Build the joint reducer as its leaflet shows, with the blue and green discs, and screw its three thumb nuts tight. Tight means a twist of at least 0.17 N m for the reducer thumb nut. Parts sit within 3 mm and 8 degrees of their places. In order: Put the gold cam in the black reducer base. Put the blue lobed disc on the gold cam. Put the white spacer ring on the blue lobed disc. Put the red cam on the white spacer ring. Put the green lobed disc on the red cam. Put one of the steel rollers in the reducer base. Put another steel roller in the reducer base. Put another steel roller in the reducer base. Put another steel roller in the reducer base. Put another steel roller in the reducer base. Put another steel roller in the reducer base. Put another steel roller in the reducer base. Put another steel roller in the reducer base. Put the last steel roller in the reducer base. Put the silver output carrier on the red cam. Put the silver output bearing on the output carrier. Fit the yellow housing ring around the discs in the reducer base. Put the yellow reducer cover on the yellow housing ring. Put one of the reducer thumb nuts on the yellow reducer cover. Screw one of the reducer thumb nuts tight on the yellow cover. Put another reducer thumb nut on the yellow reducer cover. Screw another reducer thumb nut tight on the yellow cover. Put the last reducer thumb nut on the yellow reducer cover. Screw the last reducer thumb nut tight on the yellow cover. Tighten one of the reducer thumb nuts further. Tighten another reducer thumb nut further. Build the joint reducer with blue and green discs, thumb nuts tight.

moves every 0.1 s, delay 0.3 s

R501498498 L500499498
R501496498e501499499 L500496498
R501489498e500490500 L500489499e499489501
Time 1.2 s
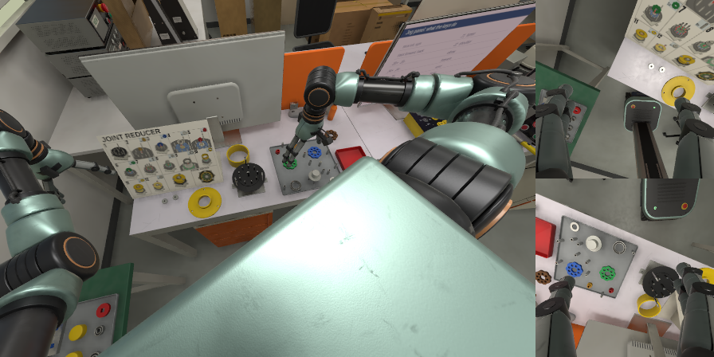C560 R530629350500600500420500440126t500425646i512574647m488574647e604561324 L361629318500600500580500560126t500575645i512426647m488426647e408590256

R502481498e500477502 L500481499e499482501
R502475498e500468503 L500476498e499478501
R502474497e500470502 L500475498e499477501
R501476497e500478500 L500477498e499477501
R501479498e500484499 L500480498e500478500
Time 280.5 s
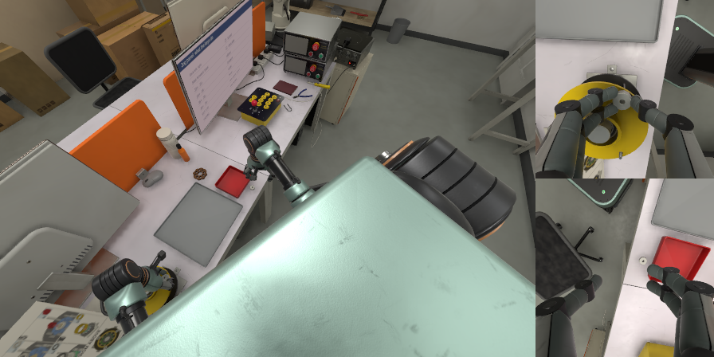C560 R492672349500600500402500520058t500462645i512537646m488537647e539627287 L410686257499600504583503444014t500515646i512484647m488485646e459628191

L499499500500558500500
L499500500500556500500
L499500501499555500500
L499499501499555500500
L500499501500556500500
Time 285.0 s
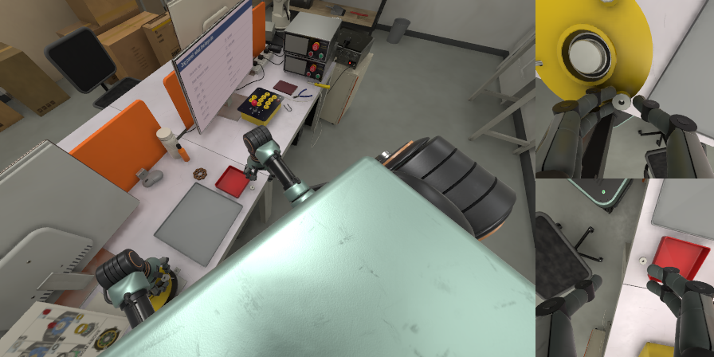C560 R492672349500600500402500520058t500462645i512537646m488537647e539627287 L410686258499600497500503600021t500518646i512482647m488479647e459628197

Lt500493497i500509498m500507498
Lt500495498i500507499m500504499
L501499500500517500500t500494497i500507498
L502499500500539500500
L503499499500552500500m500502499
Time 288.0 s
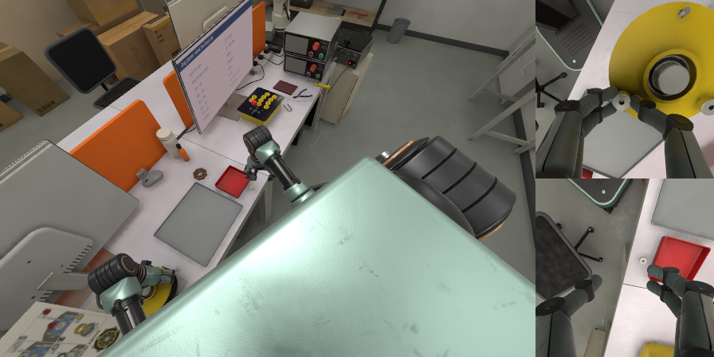C560 R492672349500600500402500520058t500462645i512537646m488537647e539627287 L409686257503600500401503515015t500515645i512483647m488483646e455628194

L501499500500511500500t500503500i500497500m500496500
Lm500497500
Lm500499500
L500499499500494500500t500503500i500500499m500502500
L500499498500474500500m500502500
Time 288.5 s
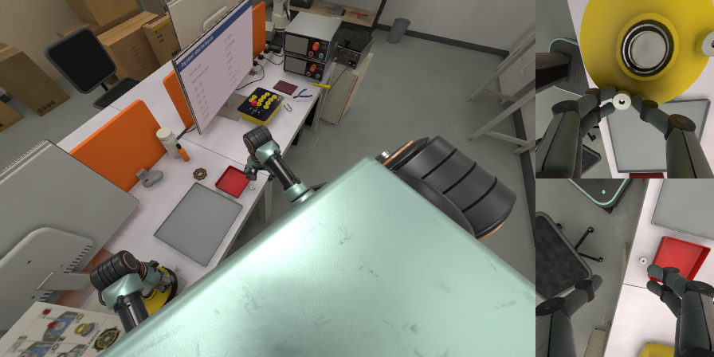C560 R492672349500600500402500520058t500462645i512537646m488537647e539627287 L409686258503600498419503559021t500518646i512480647m488480646e456628195

L500500497500455501500i500501500m500501500
L501500497500447500500
L501499498501445500500
L501499498500444500500
L501499497500444500500
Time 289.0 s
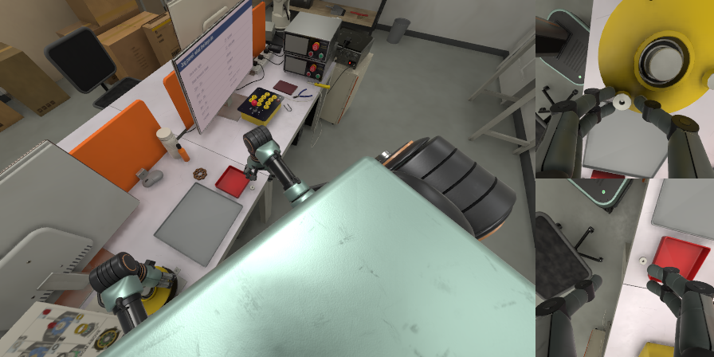C560 R492672349500600500402500520058t500462645i512537646m488537647e539627287 L409686257503600499401503516024t500521646i512480646m488480646e456628195

L501499498500444500500
L502500498500443500500
L503500498500441500500
L503499499500442500500
L502499500500442500500
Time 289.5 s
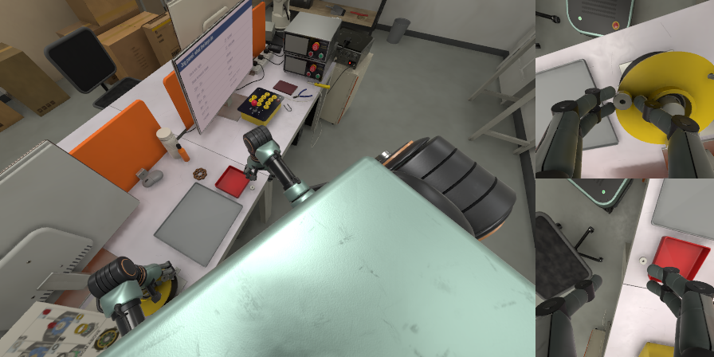C560 R492672349500600500402500520058t500462645i512537646m488537647e539627287 L409686257502600502437503423023t500521646i512480647m488480646e456628192

L502499500500441500500
L502499500500441500500
L502499500500442500500
L502499500500441500500
L501499501500441501500
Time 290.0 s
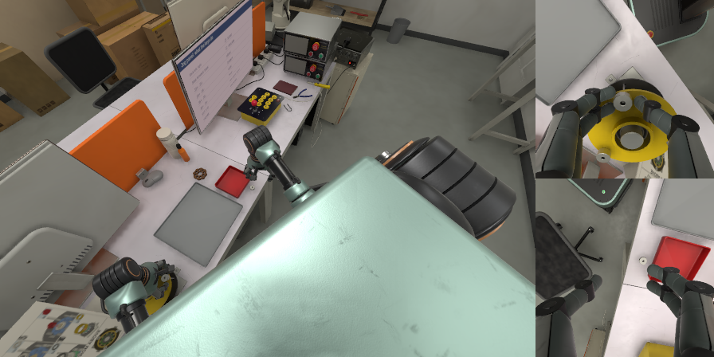C560 R492672349500600500402500520058t500462645i512537646m488537647e539627287 L410686257499600502549503413023t500521646i512480647m488480646e460628192

L501499501500442501500
L500499501500443500500
L500500501501443500500
L500500500500442500500
L500499500500442500500
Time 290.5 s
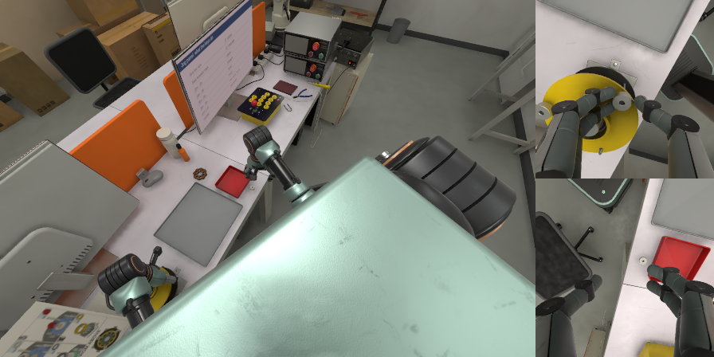C560 R492672349500600500402500520058t500462645i512537646m488537647e539627287 L411686257497600500600503494024t500521646i512480647m488480646e462627194

L499499500500444500500
L499499500500444500500
L499499500500446500500t500499500i500501500
L499499500500444500500t500494500i500505500m500504500
L499500499500444500500
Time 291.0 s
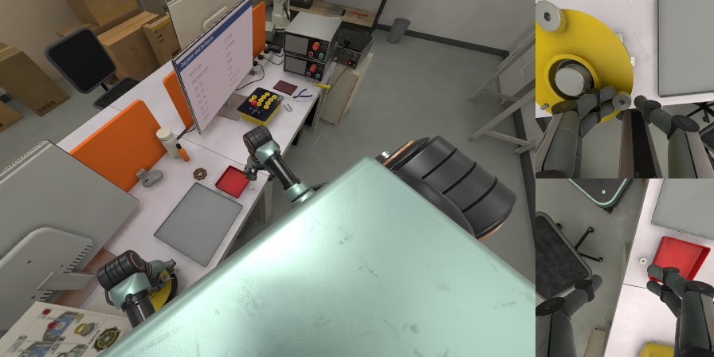C560 R492672349500600500402500520058t500462645i512537646m488537647e539627287 L410686258498600498553503584024t500521646i512480647m488480646e461628196

L499499499500457500500t500494500i500501500m500501500
L500499499500480500500t500499500i500501500
Lt500496498i500504499m500503499
Lt500492496i500508497m500507498
L501499499500500500500t500490496i500509497m500508498
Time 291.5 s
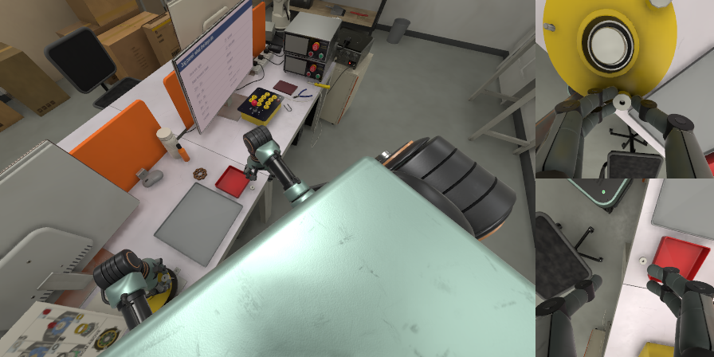C560 R492672349500600500402500520058t500462645i512537646m488537647e539627287 L410686258501600497467503594017t500516646i512483647m488481647e458628197

hold
L502499500500512500500
L502499500500534500500
L503499500501550500500t500493498i500506498m500504499
L503499499501556500500t500492497i500507498
L503499499500556500500t500491496i500508497m500506498
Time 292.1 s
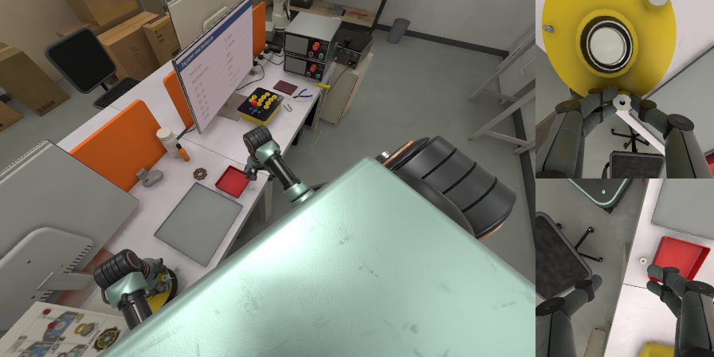C560 R492672349500600500402500520058t500462645i512537646m488537647e539627287 L410686258501600497479503598014t500515645i512484647m488483646e458628197

L503499498500555500500
L502499498500556500500i500509497
L502499497500558500500
L502499497500558500500
L501499497500559500500
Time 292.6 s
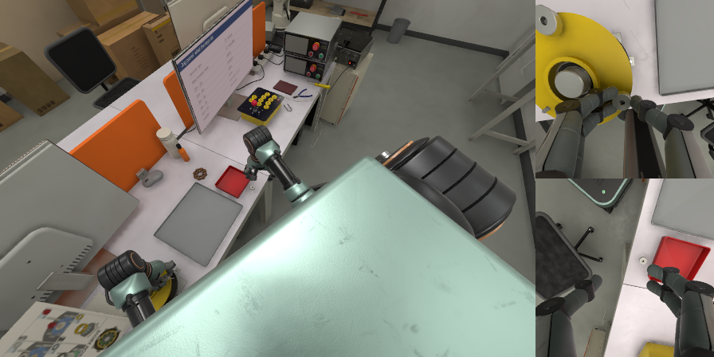C560 R492672349500600500402500520058t500462645i512537646m488537647e539627287 L411686258498600498572503569014t500515645i512484647m488483646e461628196

L501499497500559500500
L500499497501558500500
L500499497501558500500
L499499498500558500500
L499499498499558500500
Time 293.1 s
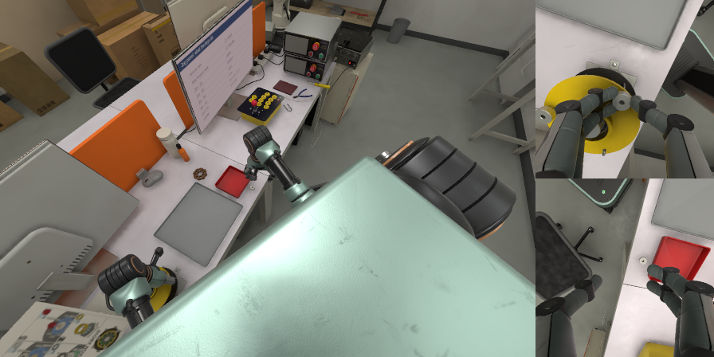C560 R492672349500600500402500520058t500462645i512537646m488537647e539627287 L411686257497600501595503467014t500515645i512484647m488483646e462627194

L499499498500558500500
L499499499500558500500
L499499499500558500500
L499499500500557500500
L499499500500558500500
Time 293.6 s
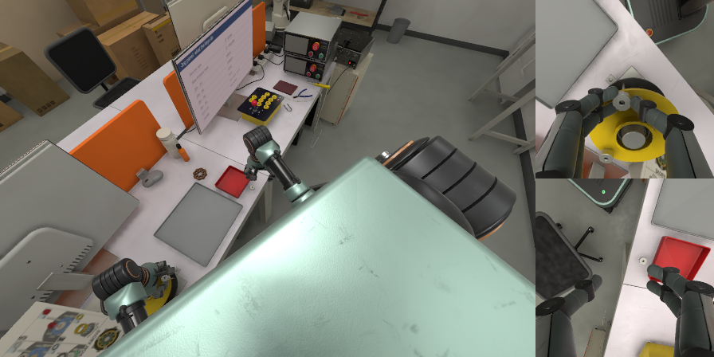C560 R492672349500600500402500520058t500462645i512537646m488537647e539627287 L410686256499600503514503401014t500515645i512484647m488483646e459628191

L499499501500558500500
L500499501500558500500
L500499501500555500500
L500499501500556500500
L501499501500556500500t500493498i500506498m500505499
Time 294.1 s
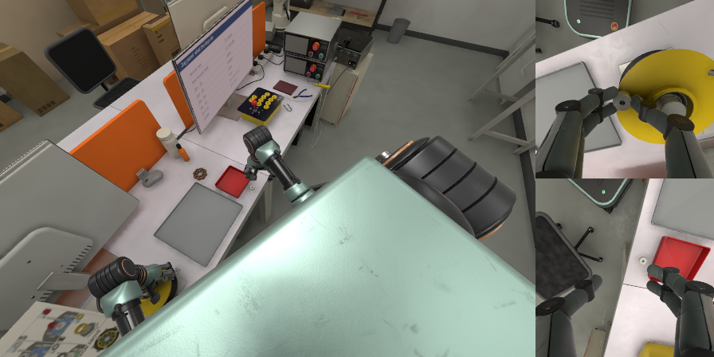C560 R492672349500600500402500520058t500462645i512537646m488537647e539627287 L409686257502600502419503442014t500515645i512484647m488483646e456628192

L501499501500556500500t500498499i500502499m500502499
L501499501500554500500t500501500i500499500m500499500
L501499501501534500500t500502500i500498500m500497500
L501499500501513500500t500503500i500497500m500496500
Lm500497500
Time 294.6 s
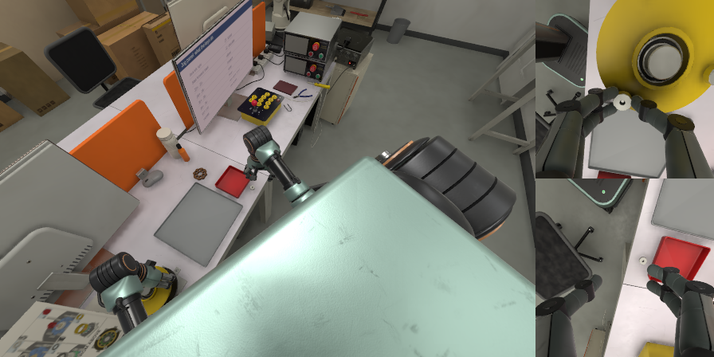C560 R492672349500600500402500520058t500462645i512537646m488537647e539627287 L409686257503600499408503540016t500516645i512483647m488483646e456628195

Lm500499500
L500499499500498501500t500502500m500501500
L500499499500481501500m500501500
L501500498500461500500
L501500497500451500500
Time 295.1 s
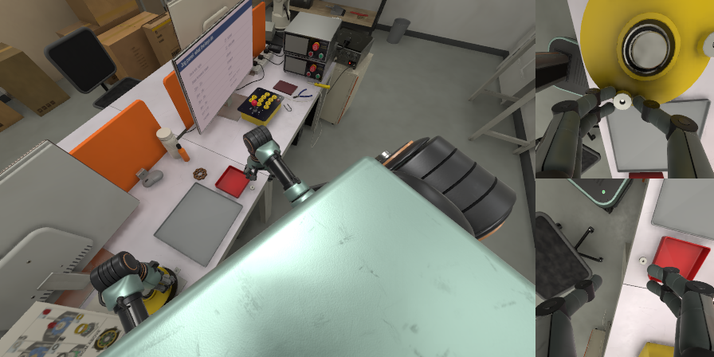C560 R492672349500600500402500520058t500462645i512537646m488537647e539627287 L409686258503600499419503558022t500519645i512480647m488480646e456628195

L500499497500450500500
L500499498500451500500
L501499498500449500500
L501499498500449500500
L501499498500449500500
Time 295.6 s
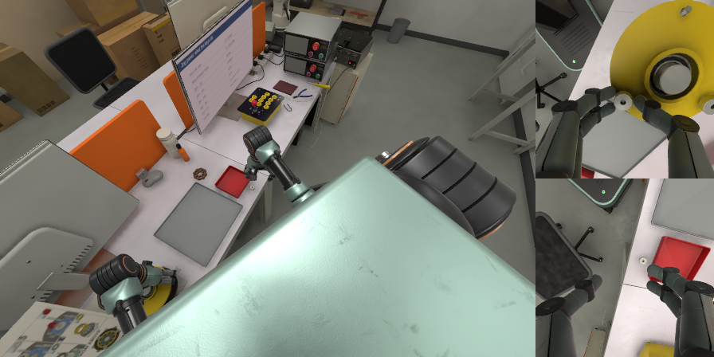C560 R492672349500600500402500520058t500462645i512537646m488537647e539627287 L409686257502600500401502487023t500520645i512480647m488480646e456628193

L502500499501450500500
L502500499501450500500t500497500i500504500m500503500
L502499499500449500500t500495500i500506500m500504500
L502499499500452500500t500495500m500504500
L501499499500468500500t500501500i500501500m500501500
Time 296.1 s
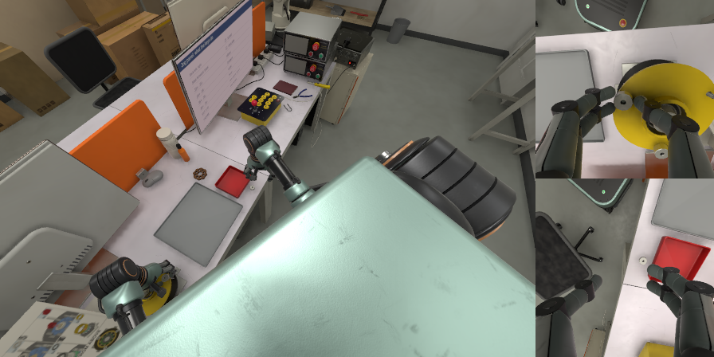C560 R492672349500600500402500520058t500462645i512537646m488537647e539627287 L410686257501600503462503408022t500520645i512481647m488481646e457628191

Lt500497499i500502499m500503499
L500500499500498500500t500493497i500505498m500507498
Lt500491497i500507498
L500499499i500506498m500507498
Lt500492497i500507497
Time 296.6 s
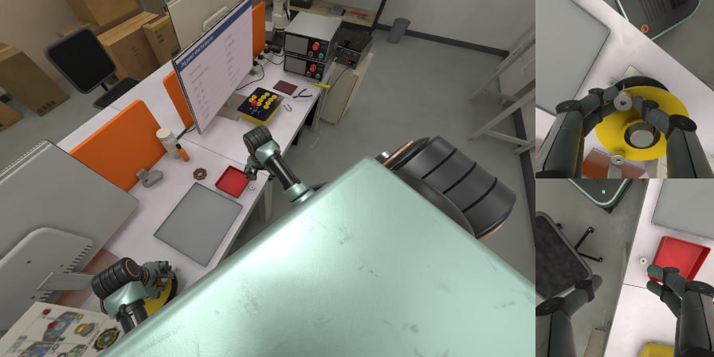C560 R492672349500600500402500520058t500462645i512537646m488537647e539627287 L410686256499600503508503400016t500517645i512485647m488483647e459628191

Lm500508497
L499499499t500492497
hold
Lt500491497
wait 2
L499499499500523500500
L498499499500547500500
L498499499500555500500
L498499500500557500500
L498499500500557500500
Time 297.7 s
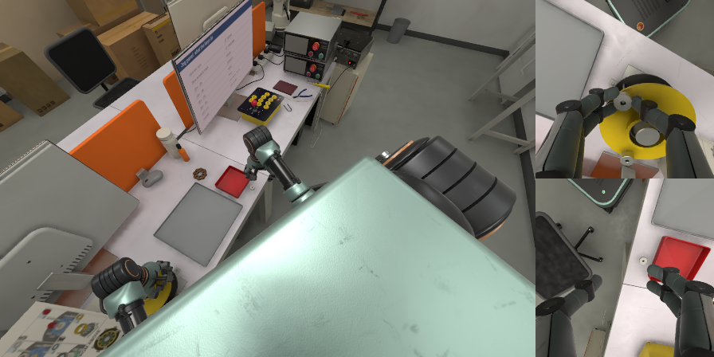C560 R492672349500600500402500520058t500462645i512537646m488537647e539627287 L410686256500600503484503401015t500516645i512485646m488483646e458628191

L498499500500558500500
L499499501500557500500
L499499501500556500500t500492497
L500499501501556500500t500496499i500504499m500504499
L500499501500558500500t500501500i500499500m500500501
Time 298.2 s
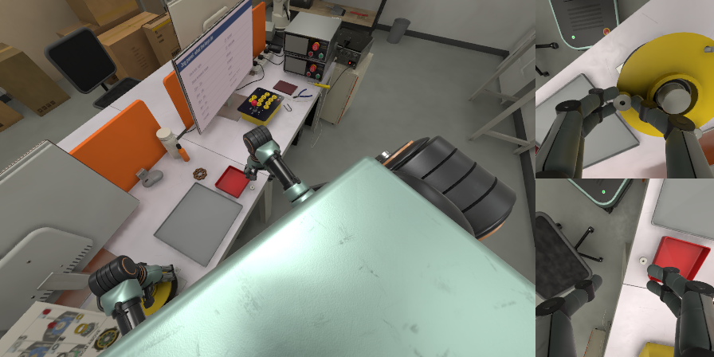C560 R492672349500600500402500520058t500462645i512537646m488537647e539627287 L409687257503600501406503465015t500516645i512484646m488482646e456628193

L500499501500544500500t500502500i500498500m500498500
L500499500500522500500t500503500i500497500m500497500
Lm500498499
L501499499
L501500499500500500500
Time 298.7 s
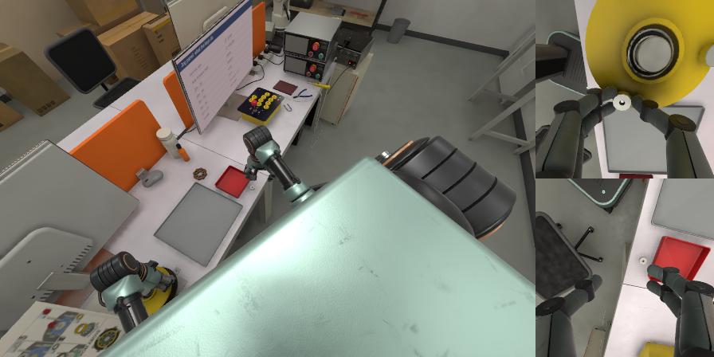C560 R492672349500600500402500520058t500462645i512537646m488537647e539627287 L409686257502600498415503553019t500518645i512482647m488480647e456628195

Lm500501500
Lt500501500
hold
Lt500502500
L501500499
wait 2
R499501500500496500500t500508500i500492500m500491500 L501495500
R498504502500491500500t500512500i500488500m500488500 L501489500t500501500
R496508505500484500500t500508500i500492500m500492500 L500480499
R494512507500477501500t500504499m500497499 L500471499
